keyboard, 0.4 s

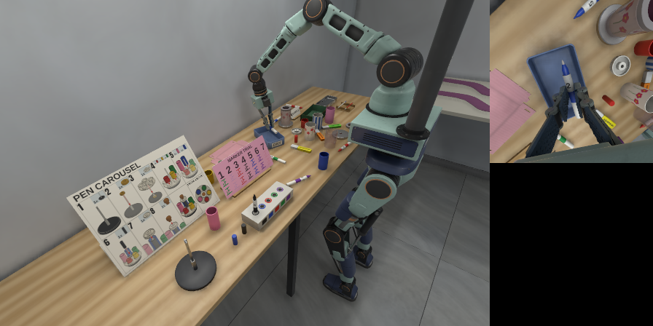R 78 639 1183, 21 98 4, 90 -20 39, 13. Base. Camera 1491, -5 60 80, 100 8 0

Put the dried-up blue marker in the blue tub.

> d2 f30 w3 q1 x13
